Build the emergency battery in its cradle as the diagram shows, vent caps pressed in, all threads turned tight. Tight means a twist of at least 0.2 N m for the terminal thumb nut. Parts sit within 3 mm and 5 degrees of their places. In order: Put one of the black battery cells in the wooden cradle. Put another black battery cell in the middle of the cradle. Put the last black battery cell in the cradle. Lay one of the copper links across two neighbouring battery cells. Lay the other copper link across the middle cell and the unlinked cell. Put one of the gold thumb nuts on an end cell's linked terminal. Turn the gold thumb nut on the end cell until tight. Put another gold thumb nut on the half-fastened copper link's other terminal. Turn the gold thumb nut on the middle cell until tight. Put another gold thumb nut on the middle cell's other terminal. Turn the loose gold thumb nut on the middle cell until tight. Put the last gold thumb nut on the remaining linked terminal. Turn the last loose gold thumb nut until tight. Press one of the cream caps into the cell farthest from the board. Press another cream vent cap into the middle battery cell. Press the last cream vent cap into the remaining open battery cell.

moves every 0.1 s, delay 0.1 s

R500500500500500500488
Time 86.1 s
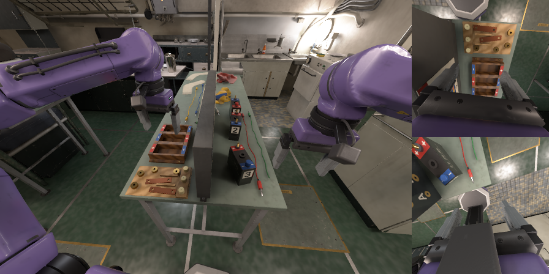C541 R556570306500600500598500479094e611527244 L462568342500600500402500521094e399529289 E512541

R494500508500497500500
R485501520500491500500
R475503534500485500500
R467505545500481500500
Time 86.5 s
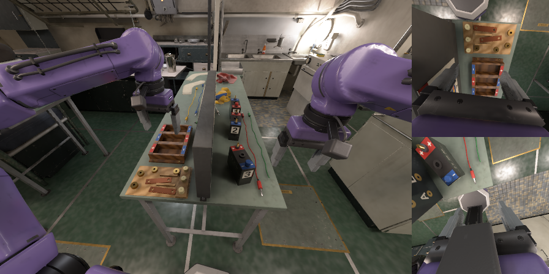C541 R553570310500600500599500485082e609527246 L462567342500600500402500521094e399529290 E512541

R463509550500479500500e467505551
R462514551500479500500e465511553
R466522547500480500500
R471531540501483501500
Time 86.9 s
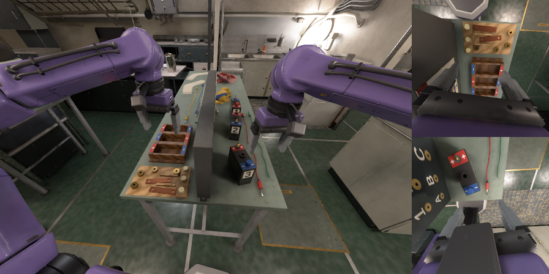C541 R540574329501600499599500512082e595529267 L462567342500600500402500521094e399529289 E512541

R479535528501488501500
R488534515
R496525506
R500514501501499500500e505508504
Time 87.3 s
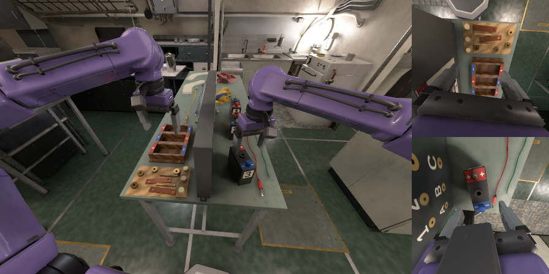C541 R534586336500600499597500523082e591534274 L462568342500600500402500521094e399529289 E512541

hold
hold
hold
hold
hold
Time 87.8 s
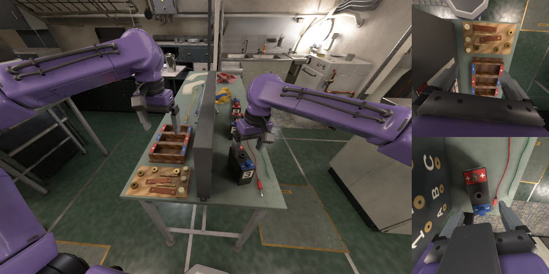C541 R534587336500600500597500523082e592535275 L462568342500600500402500521094e399529290 E512541

R498511506
R497522512
R496532514
R497533512
R498532507e502517509
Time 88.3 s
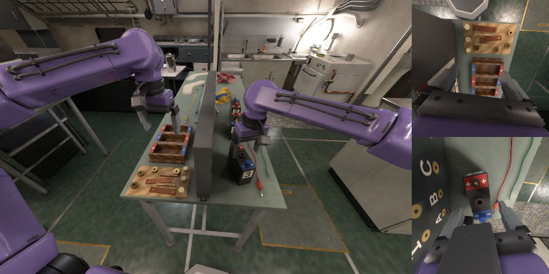C541 R533595340500600499597500523082e590539279 L462568342500600500402500521094e399529289 E512541

R500528503
R500519500
R500509500501500501460
R500503500500500501460
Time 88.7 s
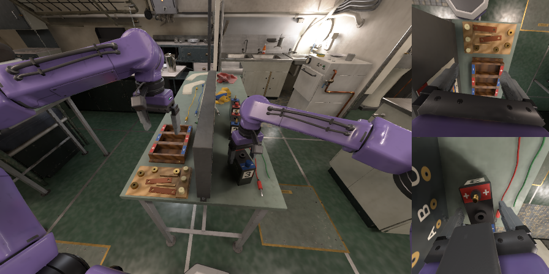C541 R533603341500600500597500523082e591543281 L462568342500600500402500521094e399529290 E512541

R500500500500500500460
R500500500500500500485
R500497499
R500486498500499500500
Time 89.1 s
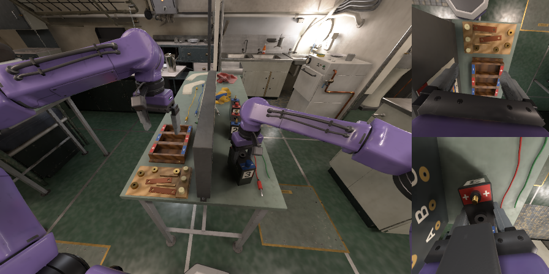C541 R533604341500600500597500523056e591543281 L462568342500600500402500521094e399529290 E512541

R499471495500497500500
R497454486500488500500e501483489
R493445474501479500500e505482485
R490443461501468501500e511485483
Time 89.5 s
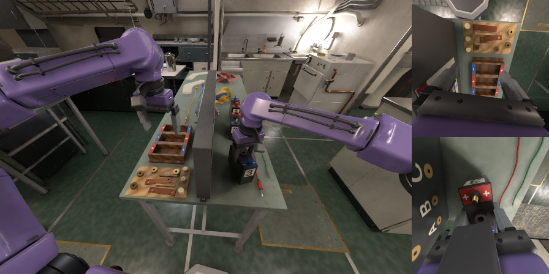C541 R533598339500600499596500527056e590540278 L462568342500600500402500521094e398529289 E512541

R488450453501461501500
R488459448501455501500
R487467445501453501500
R486472443501451501500e514499488
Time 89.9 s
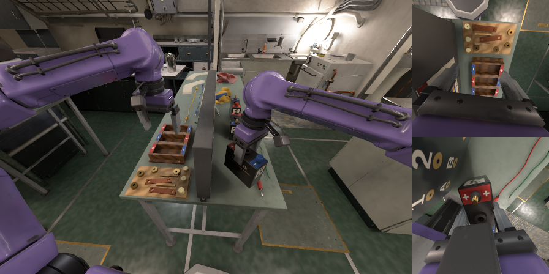C541 R529582322500600499571501570056e596535272 L462568342500600500402500521094e399529289 E512541

R486474441501450500500
R486478442501450500500
R487481445501453500500
R490484454500461501500e505502497
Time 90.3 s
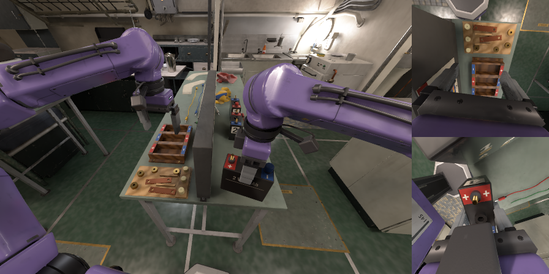C541 R524575303500600500519500598056e600535269 L462568342500600500402500521094e399529289 E512541

R492487464500470501500e503503500
R495490479500482500500e502502501
Re500499500
hold
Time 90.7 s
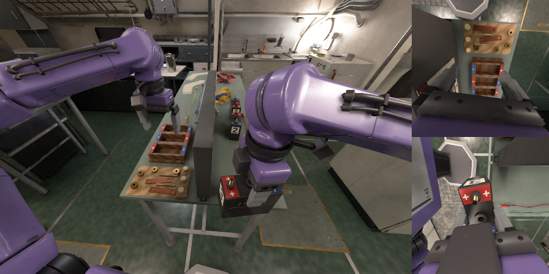C541 R522572292500600500487500599056e600536269 L462568342500600500402500521094e399529289 E512541

R499495499
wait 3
R500495498
hold
R499495498
hold
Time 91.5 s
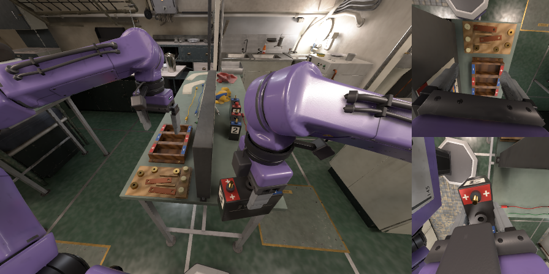C541 R522572291500600500485500599056e600536269 L462568342500600500402500521094e399529289 E512541

hold
R500495499
hold
R500494499 L500498499
R500490499e500490496 L500494499e500495500
R500483499e500484496 L500488499e500488500
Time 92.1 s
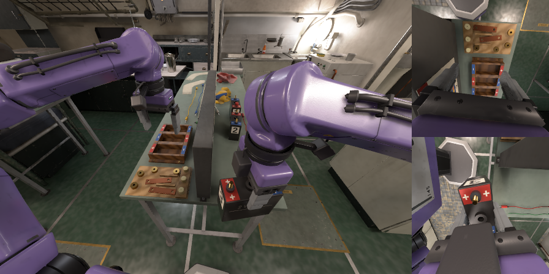C541 R522572291500600500485500599056e600536269 L462567342500600500402500521094e399529289 E512541

R500476499e500477497 L499481499e499481500
R500470498e500473498 L499474498e500476500
R499465499e499469497 L499468498e501472499
R499464499e499469497 L500468499e502471499
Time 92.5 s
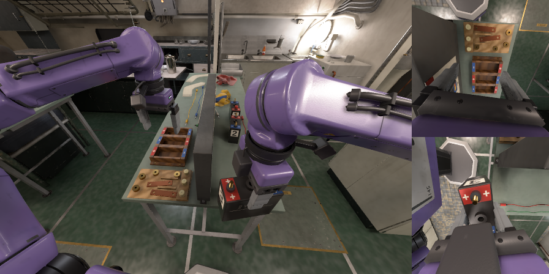C541 R522571291500600500485500599056e600535268 L462567342500600500402500521094e399528289 E512541

R499466499e499470497 L500471499e501472499
R500469499e500472498 L500474499e500474500
R500470499e500472498 L500474499e500474500
R500470499e500472498 L500473499e500474500
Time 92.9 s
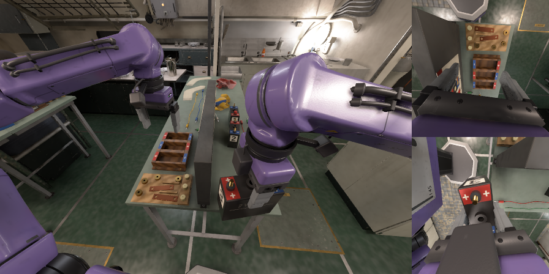C541 R522570291500600500485500599056e600535268 L462566342500600500402500521094e399528289 E512541

R500471499e500473499 L500474499e500475500
R499470499e500473499 L499474499e500475500
R499471499e500474499 L499476499e499476500
R499471499e500473499 L499476499e500475500
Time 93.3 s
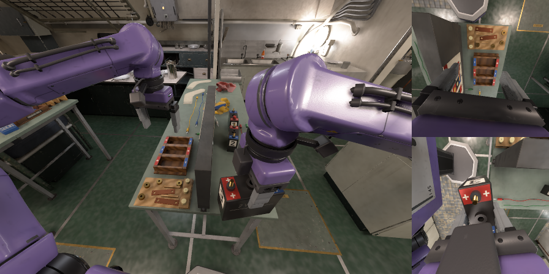C541 R522570291500600500485500599056e600535268 L462566342500600500402500521094e399528289 E512541

R500471499e500473499 L500476499e500475500
R500470499e500472498 L500474499e500474500
R500469499e500472498 L500473499e500474500
R500469499e500472498 L500473499e500474500
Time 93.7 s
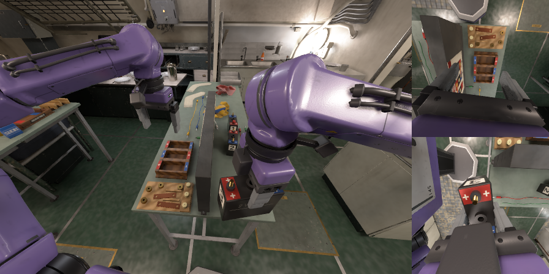C541 R522570291500600500485500599056e600535268 L462566342500600500402500521094e399528289 E512541

R499470499e500473499 L500474499e500475500
R499472499e500474499 L500476499e499476500
R499476499e501476500 L499480499e498478501
R500481499e501481501 L499486498e497483501
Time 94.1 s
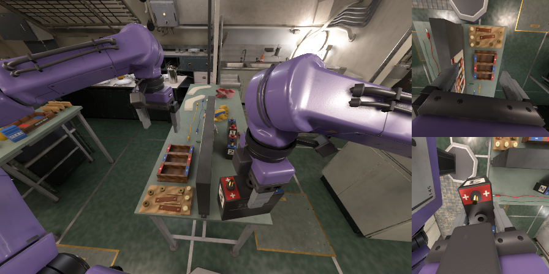C541 R521571291500600500485500599056e600535268 L462566342500600500402500521094e399528289 E512541

hold
L500497499
hold
hold
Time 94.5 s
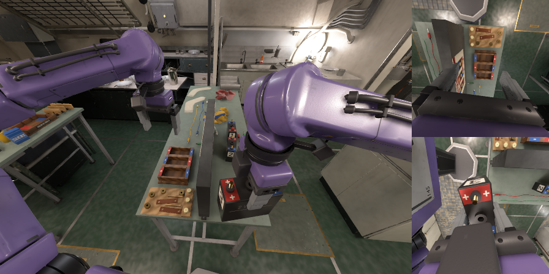C541 R522572291500600500485500599056e600536269 L462568342500600500402500521094e399529289 E512541

hold
hold
B500500502
B500500508
B500500517
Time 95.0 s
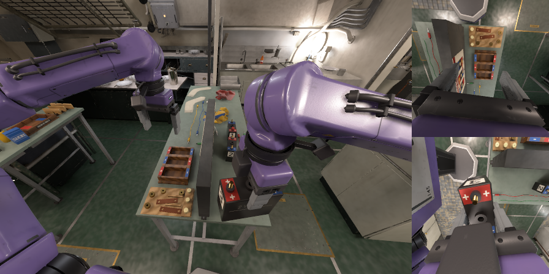C541 R522572291500600500485500599056e600536269 L462568342500600500402500521094e399529289 E512541

B500500526
R498495499 B500500534
L497499498 B500500541
B500500549
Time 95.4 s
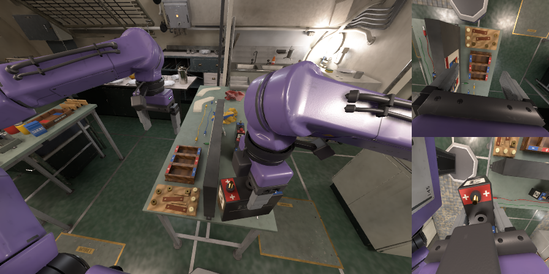C541 R522572291500600500485500599056e600536269 L462568342500600500402500521094e399529289 E512541

B500500556
B500500563
R498495499 B500500568
B500500574
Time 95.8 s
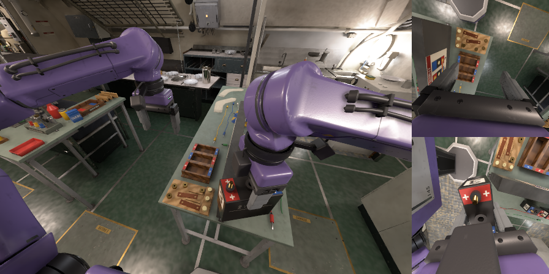C541 R521572291500600500485500599056e600536269 L461567342500600500402500521094e398529289 E512541

L498500499 B500500578
B500500582
B500500585
L499499498 B500500588
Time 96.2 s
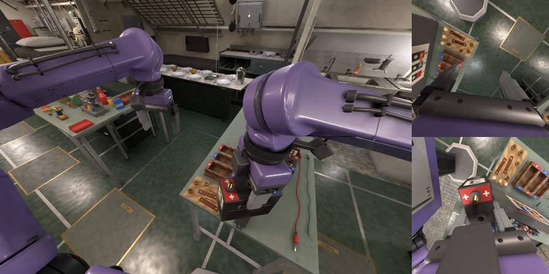C541 R521572291500600500485500599056e601536265 L461568342500600500402500521094e401529292 E512541

B500500589
B500500590
B500500589
B500500589
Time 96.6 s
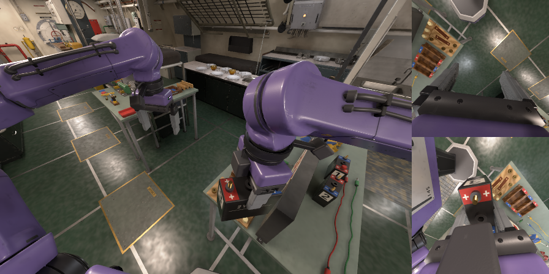C541 R521572291500600500485500599056e601536265 L461568342500600500402500521094e401529292 E512541

B500500586
B500500584
B500500580
B500500576
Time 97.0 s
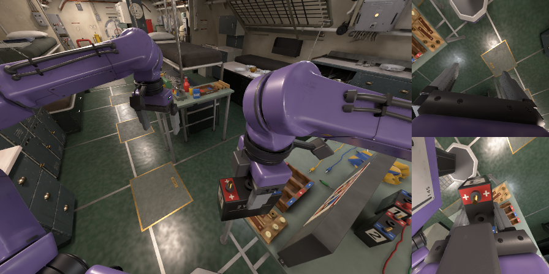C541 R521572291500600500485500599056e600536269 L461568342500600500402500521094e398529289 E512541

B500500570
L501499498 B500500564
B500500558
R501495498 B500500552
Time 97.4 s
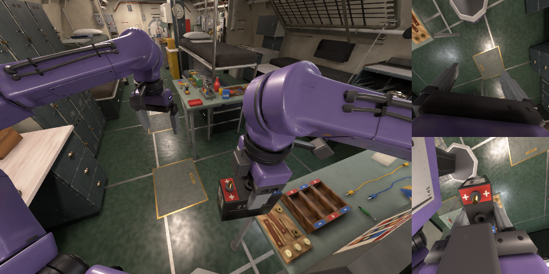C541 R521572291500600500485500599056e601536266 L461568342500600500402500521094e400529291 E512541

B500500544
B500500536
L501499499 B500500528
B500500520
